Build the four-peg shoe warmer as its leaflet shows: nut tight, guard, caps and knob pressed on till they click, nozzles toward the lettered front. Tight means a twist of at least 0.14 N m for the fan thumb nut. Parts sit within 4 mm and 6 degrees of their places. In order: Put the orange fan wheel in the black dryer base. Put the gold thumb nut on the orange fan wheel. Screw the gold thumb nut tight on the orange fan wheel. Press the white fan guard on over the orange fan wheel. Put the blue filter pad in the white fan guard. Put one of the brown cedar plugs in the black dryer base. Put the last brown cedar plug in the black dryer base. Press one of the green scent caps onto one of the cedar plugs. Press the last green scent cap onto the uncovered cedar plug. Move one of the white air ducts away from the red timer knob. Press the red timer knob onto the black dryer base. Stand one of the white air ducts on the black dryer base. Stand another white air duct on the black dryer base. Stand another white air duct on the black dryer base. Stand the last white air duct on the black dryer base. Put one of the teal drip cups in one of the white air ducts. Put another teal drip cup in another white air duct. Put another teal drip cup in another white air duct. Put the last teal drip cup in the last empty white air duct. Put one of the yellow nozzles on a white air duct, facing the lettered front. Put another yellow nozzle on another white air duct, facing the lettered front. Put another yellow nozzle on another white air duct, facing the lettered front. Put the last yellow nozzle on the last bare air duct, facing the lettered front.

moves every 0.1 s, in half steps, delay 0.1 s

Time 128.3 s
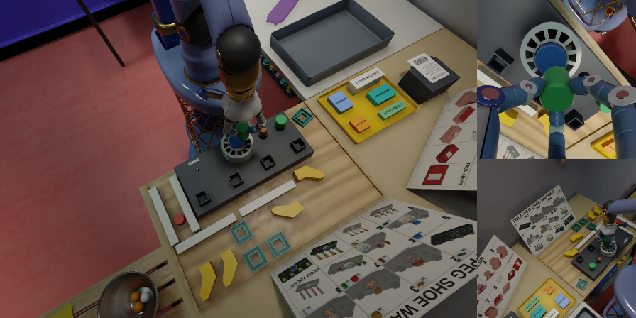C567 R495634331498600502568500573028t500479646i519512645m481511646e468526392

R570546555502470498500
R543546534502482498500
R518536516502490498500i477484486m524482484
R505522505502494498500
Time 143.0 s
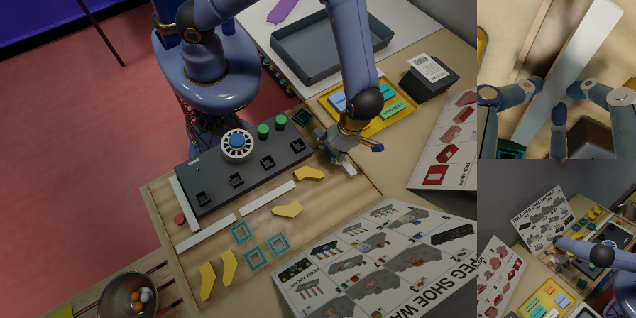C567 R562672327503600500412502452025t500476647i515512644m486512644e531564389

R498510500
R500498500
hold
hold
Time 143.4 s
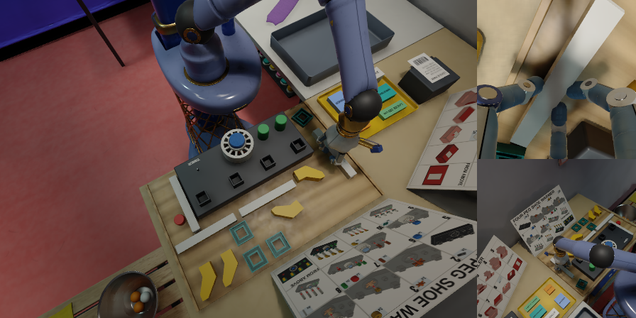C567 R562673327503600500412503452024t500476646i514512644m486512644e531564389

R498500500
hold
hold
Rt500508497i498496499m502495499
Rt500503499i499498500m501498500
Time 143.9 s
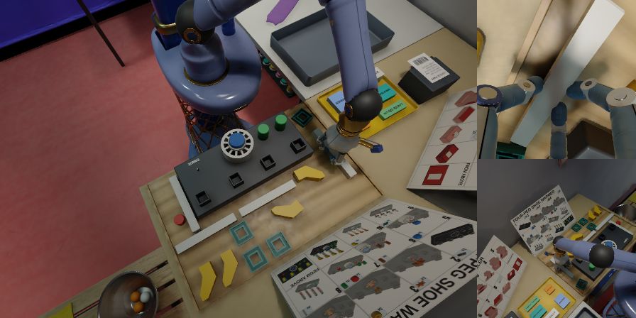C567 R562673327503600500412502452024t500476647i514512644m486512644e531564389

Rt500499500i501500500m499500500
Rt500499500i501500500
Rt500499500i502501500m498500500
Rt500498500i503501500m498501500
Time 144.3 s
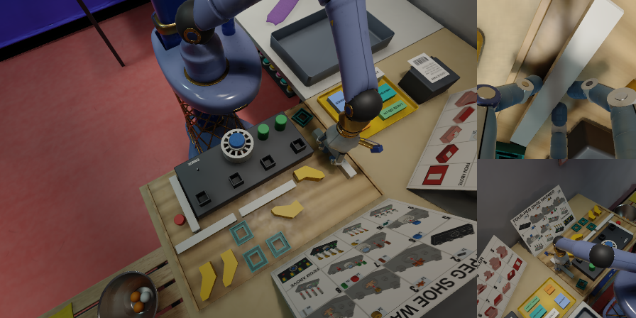C567 R561673327503600500412502452027t500474647i515513644m485512644e531564389

Rt500496500i505502500m495502500
Rt500495499i508502501m491503501
Rt500497500i508502502m491502502
hold
